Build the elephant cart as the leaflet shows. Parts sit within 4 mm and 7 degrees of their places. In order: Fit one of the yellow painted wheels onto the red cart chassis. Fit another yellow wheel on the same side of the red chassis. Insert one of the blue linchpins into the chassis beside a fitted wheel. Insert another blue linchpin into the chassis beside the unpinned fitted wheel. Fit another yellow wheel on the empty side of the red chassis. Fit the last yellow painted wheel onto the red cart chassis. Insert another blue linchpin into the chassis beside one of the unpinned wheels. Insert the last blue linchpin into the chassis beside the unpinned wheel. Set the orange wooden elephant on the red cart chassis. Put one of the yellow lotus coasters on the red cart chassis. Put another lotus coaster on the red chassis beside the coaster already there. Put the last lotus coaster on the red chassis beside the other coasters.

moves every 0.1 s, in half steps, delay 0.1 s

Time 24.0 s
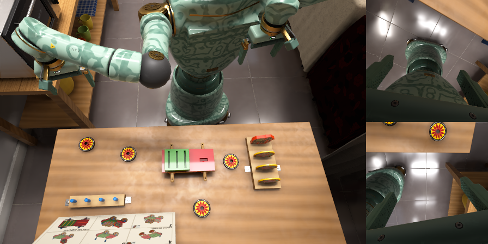C565 R411657350500600500404500472110e481616339 L562649377500600499404500474110e631591401

hold
R491494494504492507500
R480486483510480518500
R470480470516470527500
R463476461520464534500 L500498503
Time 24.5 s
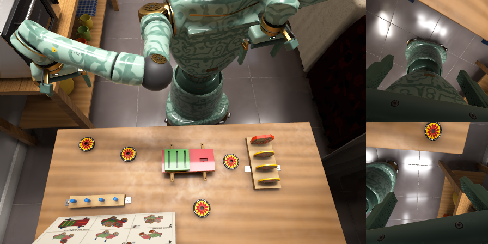C565 R407654347488599506409491459110e483621338 L562649377500600500404500474110e631591401

R459470451524460538500 L500498503
R456464439528454545500
R456464428533452547500
R457464421534452548500
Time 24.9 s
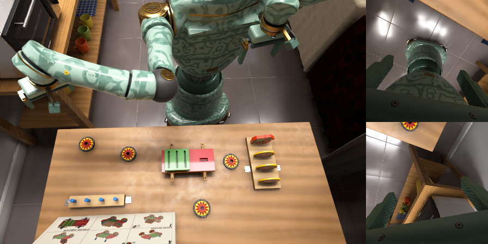C565 R398647333454587517433479428110e486633336 L562649377500600499404500474110e631591401

R460464415536452549500
R466464410537454548500
R469468404537456548500
R471472398538456549500e493562504
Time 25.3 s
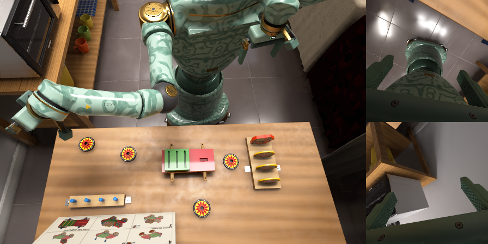C565 R390640313421559517470486406110e485648335 L562649377500600499404500474110e631591401

R476476397538456552500
R480478395538458552500
R484482394540458554500
R486486393540458556500
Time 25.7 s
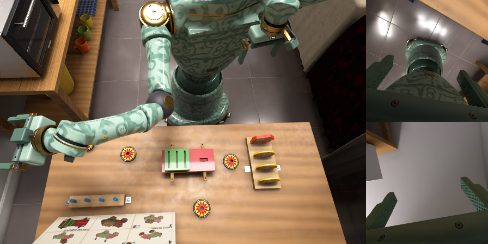C565 R385636290402522500502512401110e480661337 L562649377500600499404500474110e631591401

R488490395538460555500
R490494400536460555500
R494496407536460555500
R497498412537460556500
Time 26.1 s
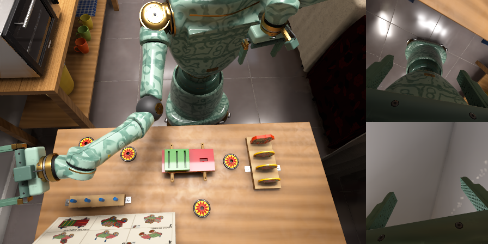C565 R383636268405485472519545413110e469672340 L562649377500600499404500474110e631591401

R500498418536460558500
R504498425534458556500
R508494435536458555500
R514492443536458555500
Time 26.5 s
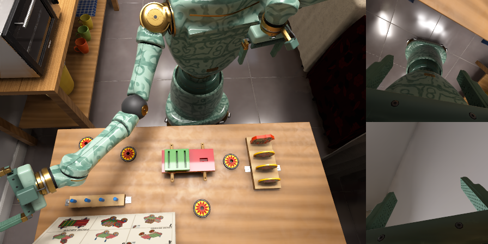C565 R383636251430463439517574435110e454677346 L562649377500600500404500474110e631591401

R520490455537458554500
R525490463540458551500
R535488470541458552500e436478521
R545490480543458551500e432470523
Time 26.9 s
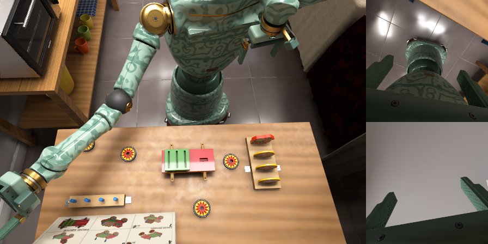C565 R388635242463463415503591460110e443676350 L562649377500600500404500474110e631591401

R549498493547458547500
R558500504550460544500
R567512515552464541500
R574524525557466542500
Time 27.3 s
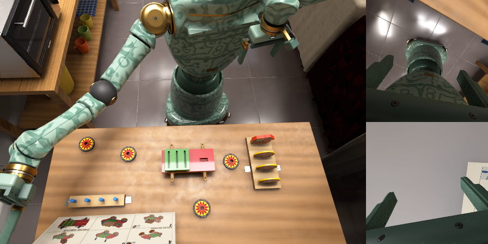C565 R402636241503497400474597496110e428668356 L562649377500600500404500474110e631591401

R578536538557468539500
R579546548557472534500
R582556556555476532500
R584560561552480530500
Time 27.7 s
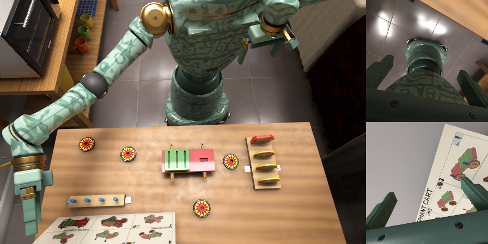C565 R419647250518540410448582526110e423663359 L562649377500600500404500474110e631591401

R585562565548480528500
R585560568543480525500
R588558570538480524500
R591556576537480525500
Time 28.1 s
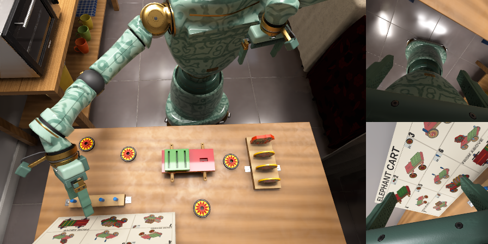C565 R438661264518570431430558541110e420663361 L562649377500600500404500474110e631591401

R589552580534480525500
R584544578530480524500
R574536573524482524500
R564528569520482523500
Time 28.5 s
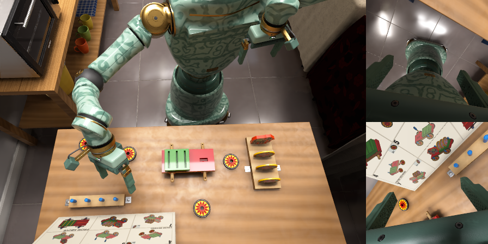C565 R457671280511587451415534541110e420661361 L562649377500600500404500474110e631591401

R554522568517482523500
R545518562514484520500
R536512552510486518500
R524508538509490514500
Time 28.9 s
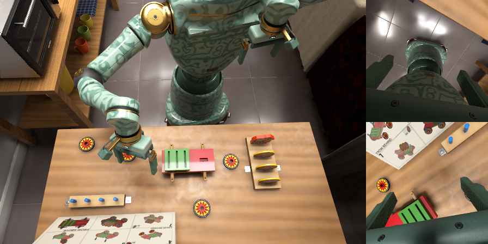C565 R467676293502592462407516533110e420659360 L562649377500600500404500474110e631591401

R514502525506494508500
hold
hold
hold
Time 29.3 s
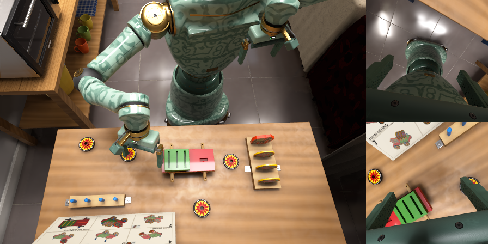C565 R468677296499593464406511531110e421658359 L562649377500600500404500474110e631591401

R501500501
hold
L503500500
L516500490
L532500479
L549500467
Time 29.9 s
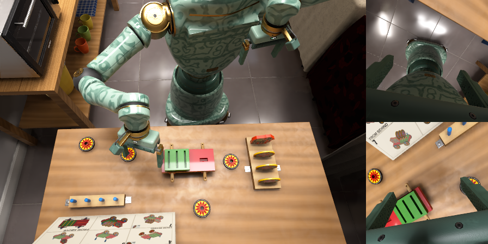C565 R469677296499593464406511531110e421658359 L565649375500600500404500474110e634592402

L561500462
L564500459
L558500462
L544498473
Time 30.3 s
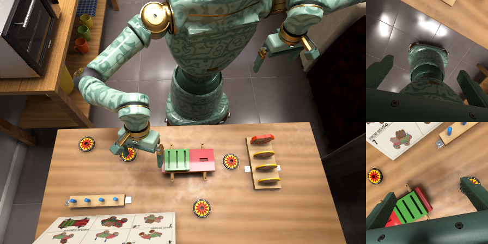C565 R469677296499593464406511531110e421658359 L577649366500600500404500474110e641598404

L530500482
L514500491
hold
hold
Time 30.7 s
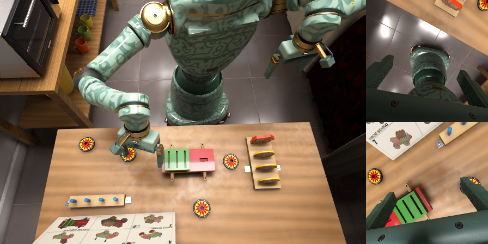C565 R469677296499593464406511531110e421658359 L583649362500600500404500474110e643599404

L499498501
hold
hold
L499498501
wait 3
R499494501 L500494503
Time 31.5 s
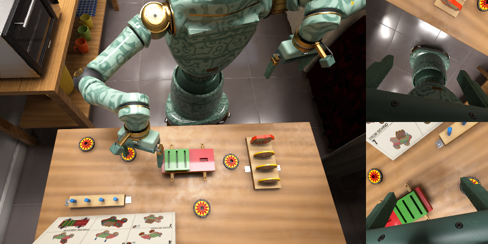C565 R469677296499593464406511531110e421658359 L583649363500600499404500474110e642599404

R500484503e496478504 L499484504e496482507
R500472503e493456510 L499472504e493466513
R499460504497500500500e493444513 L499462504e490456516
R497452503e494442511 L500456503e489452517
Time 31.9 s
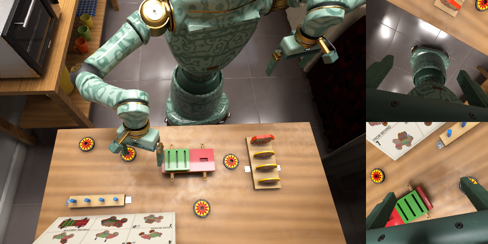C565 R469671296499593463406512531110e420650361 L582643363500600499404500474110e641592407

R499448501e499442507 L500450503499500499500e487450518
R501452501e501450507 L500454503e490454516
R501458501e503454508 L500458503e492458511
R500462503e503454508 L500462500e493458510
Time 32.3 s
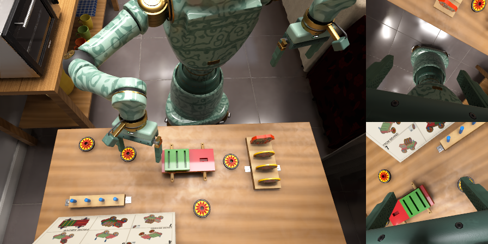C565 R469660296499593463406512531110e420638362 L582632364501600499404501474110e639582410

R500456500e501450507 L500456500e492454511
R500454500e503450506 L500454500e492456511
R500458500e501456507 L501460501e493460510
R501466501e501462507 L501466501e494462509
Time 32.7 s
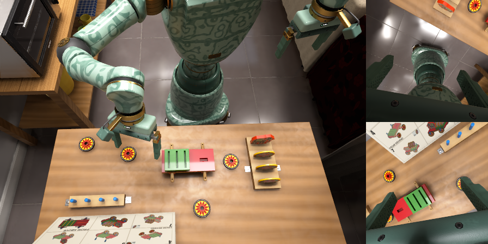C565 R468652296499593463406512531110e420629363 L582624363501600499404500474110e637574412

R500464500e501458507 L500462500e493460507
R499460501e501456507 L499460501e493460507
R499456501e503456506 L499458501e493458507
R501458501e503454506 L500460500e493458507
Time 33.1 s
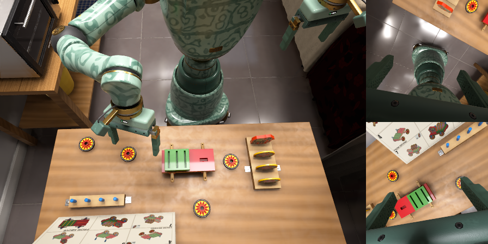C565 R468643296499593463406512531110e421618365 L582615363501600499404501474110e635563414

R501460501e503454506 L501460499e493458507
R500464500e503456506 L501462499501500501500e494460506
R500464500501500499500e503454506 L500462500e494460506
R500470500e503460506 L500470500e496464504
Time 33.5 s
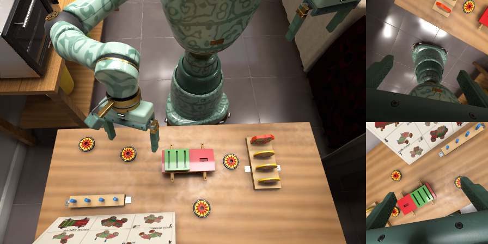C565 R469634296500593464406512531110e422607366 L583606363500600499404500474110e633554415

R500480500e501470504 L500480500e499474501
Re501484501 L500492500e500488500
R500498500
hold
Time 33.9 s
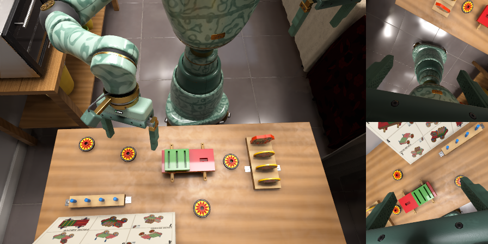C565 R469632296500593464406512531110e422604367 L583604363500600499404500474110e633551415

hold
hold
hold
B502497500
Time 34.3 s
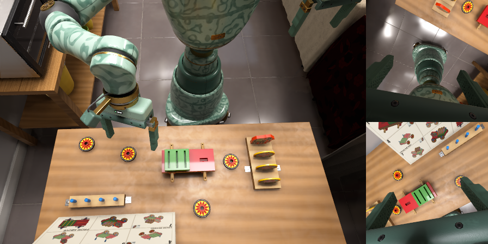C565 R469632296500593464406512531110e422603367 L583604363500600499404500474110e633551415

B505492499
B509485498
B514479498
B517473498
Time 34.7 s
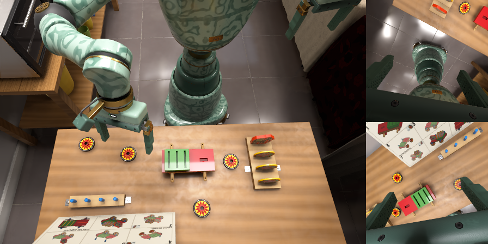C565 R463632291500593463406512531110e417603362 L578604357500600499403500474110e628551410

B519469497
B522466497
B524464497
B524462496
